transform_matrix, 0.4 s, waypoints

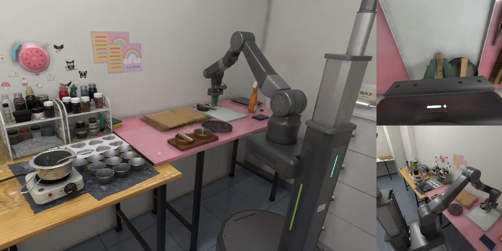R 713 -29 824, 0 -1 -100, -24 97 -1, 20. Base. Camera -686 882 1292, 83 -42 -36, -44 -90 5
matrix: -0.970 -0.245 -0.003 0.713 -0.245 0.970 -0.006 -0.029 0.005 -0.005 -1.000 0.824; gripper: 0.020
base: 0.000 0.000 0.000

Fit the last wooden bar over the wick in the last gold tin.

matrix: -0.970 -0.245 -0.001 0.712 -0.245 0.970 -0.006 -0.029 0.002 -0.005 -1.000 0.802
